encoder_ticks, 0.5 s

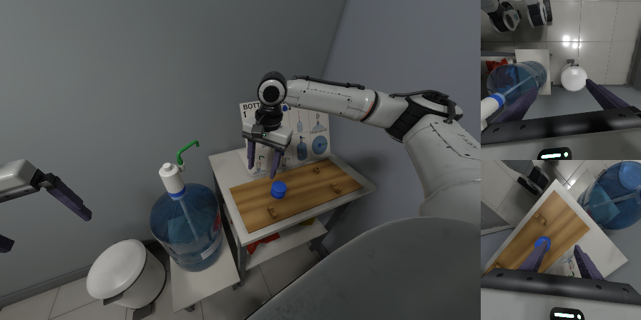R joints 89 60 -83 108 91 -96 110, 437 -293 132, 1 0 -100, 89 46 1, 69. L joints 96 45 -88 90 94 -96 46, 504 249 155, 0 0 -100, 0 100 0, 128. Torso joints 281. Base. Head -30 41. Camera 143 -42 508, 65 -37 -66, -50 -87 0
3062,2734,1109,3281,3085,952,3305,69,3136,2564,1051,3077,3119,953,2566,128,281,0,0,2048,1708,2518

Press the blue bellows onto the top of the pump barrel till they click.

3000,2882,1077,3343,3045,1032,3219,69,3135,2563,1050,3078,3118,954,2567,128,282,0,0,2048,1709,2518
